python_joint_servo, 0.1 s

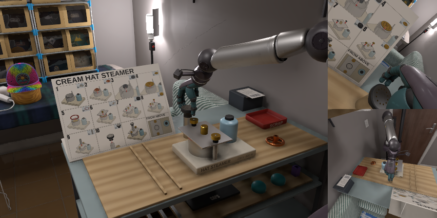R joints 4 33 19 75 -30 40 32, 690 82 133, 0 0 -100, 100 -10 0, 66, tips 15 6 124, 24 87 126, 6 87 125, -10 40 62, -21 39 56. Torso joints 591. Base. Camera -161 690 586, 79 -47 -40, -52 -85 -2
arm.servo_j([0.065, 0.577, 0.334, 1.309, -0.526, 0.705, 0.561])
arm.gripper.move(0.066)
arm.move_thumb(0.015, 0.006, 0.124)
arm.move_index(0.024, 0.087, 0.126)
arm.move_middle(0.006, 0.087, 0.125)
arm.move_ring(-0.010, 0.040, 0.062)
arm.move_little(-0.021, 0.039, 0.056)
torso.move(0.591)
base.move(0.000, 0.000, 0.000)

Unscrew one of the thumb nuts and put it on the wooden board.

arm.servo_j([0.016, 0.557, 0.292, 1.268, -0.539, 0.784, 0.649])
arm.gripper.move(0.064)
arm.move_index(0.024, 0.087, 0.125)
arm.move_middle(0.006, 0.086, 0.125)
arm.move_ring(-0.010, 0.040, 0.063)
arm.move_little(-0.021, 0.039, 0.059)
